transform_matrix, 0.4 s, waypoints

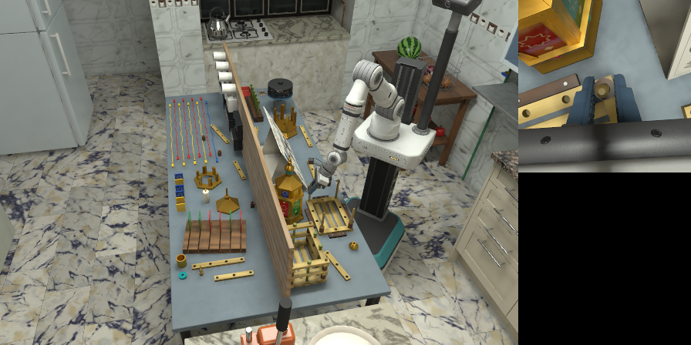R 540 -138 96, 23 -38 -89, -85 -52 0, 19. Base. Camera 1823 480 1369, -62 -45 -64, -58 81 0
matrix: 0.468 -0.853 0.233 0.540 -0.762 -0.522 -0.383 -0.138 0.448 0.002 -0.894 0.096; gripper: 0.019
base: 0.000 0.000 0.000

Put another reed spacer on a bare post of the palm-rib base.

matrix: 0.468 -0.852 0.234 0.540 -0.762 -0.523 -0.382 -0.138 0.448 0.001 -0.894 0.046; gripper: 0.012
